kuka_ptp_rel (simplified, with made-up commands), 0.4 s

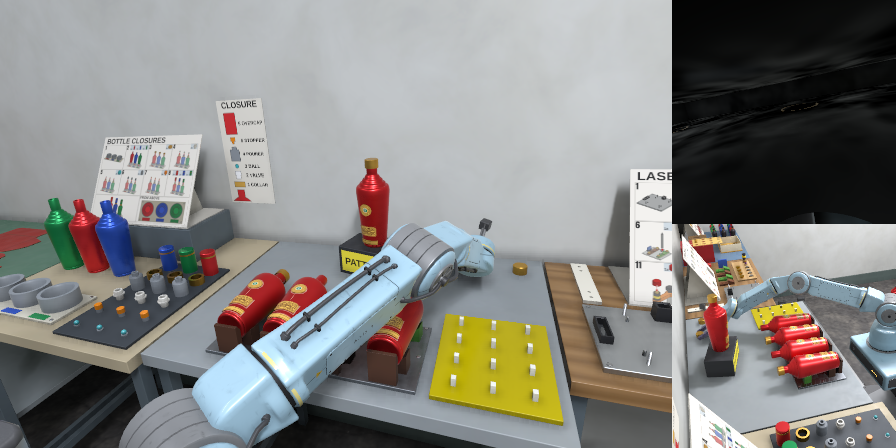R joints 33 71 23 50 55 12 88, 860 -296 9, 88 -2 -47, 3 100 0, 45. Torso joints 375. Base. Camera -189 -294 500, 88 33 -34, 32 -94 -8

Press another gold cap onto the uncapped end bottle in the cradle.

PTP_REL {A1 0.10, A2 0.00, A3 0.41, A4 0.28, A5 0.16, A6 -0.35, A7 -0.35}
GRIP(0.0)
